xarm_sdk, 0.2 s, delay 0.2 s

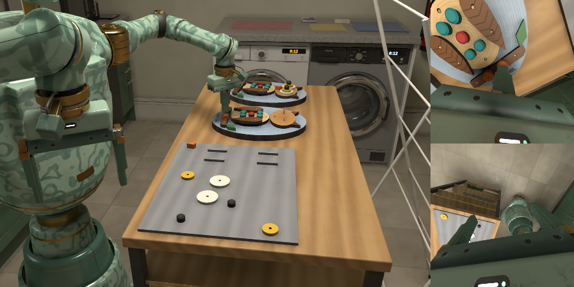R 481 -283 267, 1 0 -100, -65 -76 0, 110. L 300 514 70, 0 1 -100, -50 -86 -1, 0. Base. Camera 912 -631 594, -44 77 -45, 87 49 -2
right.set_servo_cartesian([481.0, -283.5, 267.4, -179.8, -0.2, -40.2])
right.set_gripper_position(850)
left.set_servo_cartesian([300.4, 513.8, 69.8, -179.6, 0.0, -30.3])
left.set_gripper_position(0)
base.move(0.0, 0.0, 0.0)

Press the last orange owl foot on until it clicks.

right.set_servo_cartesian([481.1, -283.6, 267.3, -179.8, -0.2, -40.2])
left.set_servo_cartesian([299.9, 514.2, 57.6, -179.6, 0.0, -30.3])
base.move(-0.1, 0.0, 0.0)
